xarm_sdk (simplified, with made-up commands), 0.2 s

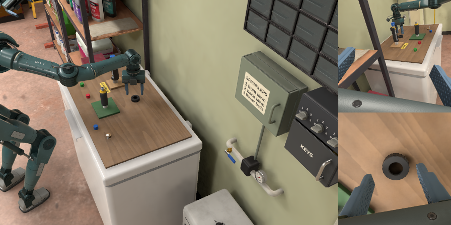R 483 -597 59, 0 1 -100, 66 -75 -1, 62. L 438 229 277, 7 -99 -7, -91 -4 -41, 110. Base. Camera -461 -1615 1142, 57 48 -66, 65 -76 1
right.set_servo_cartesian([483.2, -596.5, 59.5, -179.4, -0.1, 41.4])
right.set_gripper_position(482)
left.set_servo_cartesian([438.3, 229.3, 277.3, -99.8, -65.5, -166.9])
left.set_gripper_position(850)
base.move(0.0, 0.0, 0.0)

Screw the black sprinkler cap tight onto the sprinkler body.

right.set_servo_cartesian([483.3, -598.3, 47.5, -180.2, 0.0, 41.2])
left.set_servo_cartesian([438.0, 229.1, 277.3, -99.7, -65.5, -167.0])
base.move(0.0, -0.1, 0.0)
